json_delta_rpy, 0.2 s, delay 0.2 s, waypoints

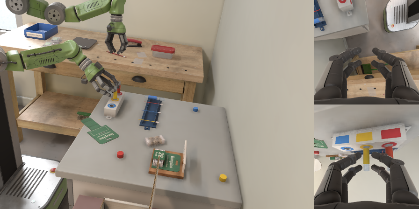R 551 -25 85, 81 -15 -57, 18 98 0, 22, tips 18 -19 146, 18 19 146, -18 19 147, -18 -20 147. L 496 245 176, 8 -14 -99, -97 22 -11, 25, tips 18 21 147, 18 -20 147, -18 -20 147, -18 20 147. Base. Camera 831 -1124 679, -5 87 -50, 99 13 11

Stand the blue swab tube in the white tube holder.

{"right": {"position": {"x": 2.0, "y": 0.3, "z": 6.0}, "rotation": {"roll": -0.1, "pitch": 0.0, "yaw": 0.1}, "grip": 0.21, "thumb": {"thumb_x": 0.0, "thumb_y": -3.0, "thumb_z": 1.0}, "index": {"index_x": 0.0, "index_y": 3.0, "index_z": 1.0}, "middle": {"middle_x": 0.0, "middle_y": 3.0, "middle_z": 0.0}, "ring": {"ring_x": 0.0, "ring_y": -2.0, "ring_z": 0.0}}, "left": {"position": {"x": 0.6, "y": -0.1, "z": -0.2}, "rotation": {"roll": 0.1, "pitch": 0.0, "yaw": -0.5}, "thumb": {"thumb_x": 0.0, "thumb_y": -0.1, "thumb_z": 0.0}, "index": {"index_x": 0.0, "index_y": -0.4, "index_z": 0.1}, "middle": {"middle_x": 0.0, "middle_y": -0.3, "middle_z": 0.1}, "ring": {"ring_x": 0.0, "ring_y": 0.3, "ring_z": 0.1}}, "base": {"forward": -0.1, "left": 0.2, "turn_left": 0.0}}
